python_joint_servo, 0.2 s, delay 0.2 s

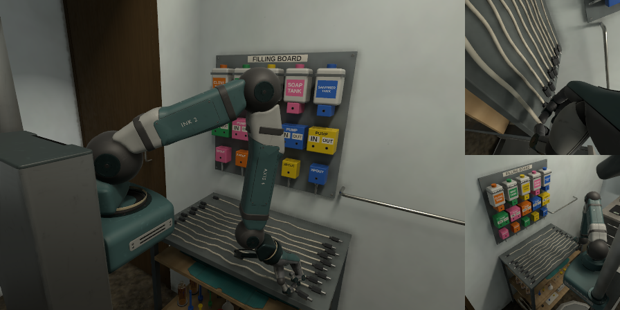R joints 49 58 128 -51 -42, 346 -343 24, -14 -45 -88, 96 -28 -1, 0, tips 17 34 108, 20 49 107, 6 44 67. Torso joints 802. Base. Camera -251 -489 591, 82 50 -28, 53 -85 3
arm.servo_j([0.852, 1.019, 2.233, -0.895, -0.733])
arm.gripper.move(0.000)
arm.move_thumb(0.017, 0.034, 0.108)
arm.move_index(0.020, 0.049, 0.107)
arm.move_middle(0.006, 0.044, 0.067)
torso.move(0.802)
base.move(0.000, 0.000, 0.000)

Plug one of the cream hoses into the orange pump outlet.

arm.servo_j([0.860, 0.931, 2.289, -0.862, -0.733])
arm.move_thumb(0.018, 0.044, 0.102)
arm.move_index(0.021, 0.042, 0.103)
arm.move_middle(0.006, 0.044, 0.063)
